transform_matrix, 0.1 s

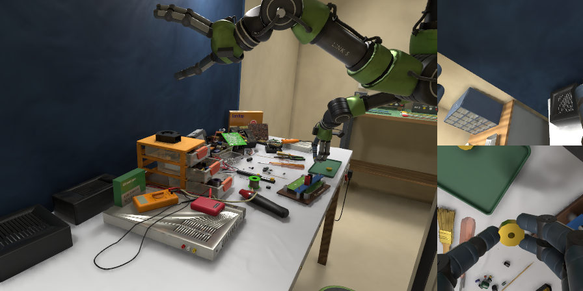R 333 -235 86, 9 -1 -100, -58 81 -7, 15, tips 0 -17 144, 12 15 146, -12 14 146. L 561 444 495, 93 35 -9, 12 -54 -83, 126, tips 0 75 145, 12 -74 147, -12 -74 147. Base. Camera 170 945 475, 45 -84 -30, -87 -49 3
right matrix: -0.809 -0.580 0.094 0.333 -0.583 0.812 -0.014 -0.235 -0.068 -0.066 -0.995 0.086; gripper: 0.015; thumb: 0.000 -0.017 0.144; index: 0.012 0.015 0.146; middle: -0.012 0.014 0.146
left matrix: 0.340 0.124 0.932 0.561 -0.767 -0.537 0.352 0.444 0.544 -0.834 -0.088 0.495; gripper: 0.126; thumb: 0.000 0.075 0.145; index: 0.012 -0.074 0.147; middle: -0.012 -0.074 0.147
base: 0.000 0.000 0.000

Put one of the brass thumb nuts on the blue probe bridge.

right matrix: -0.527 -0.848 0.057 0.326 -0.849 0.528 0.006 -0.195 -0.035 -0.045 -0.998 0.082; gripper: 0.000; thumb: 0.000 -0.006 0.141; index: 0.012 0.005 0.142; middle: -0.012 0.006 0.142
left matrix: 0.340 0.124 0.932 0.561 -0.767 -0.537 0.351 0.443 0.544 -0.834 -0.088 0.495
